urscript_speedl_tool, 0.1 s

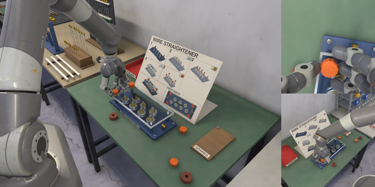R -150 632 878, -1 100 0, 70 1 72, 27, tips 0 -23 176, 30 15 176, 0 26 178, -30 16 176. Base. Camera 725, -2 60 80, 100 4 0

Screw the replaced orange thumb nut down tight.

speedl(in_tool([0.005, -0.003, 0.009, 0.00, 0.00, 2.14]), a=5)
rq_move(236)
set_thumb([0.000, 0.000, 0.000])
set_index([0.000, 0.000, 0.000])
set_middle([0.000, 0.000, 0.000])
set_ring([0.000, 0.000, 0.000])
set_base([0.000, 0.000, 0.00])
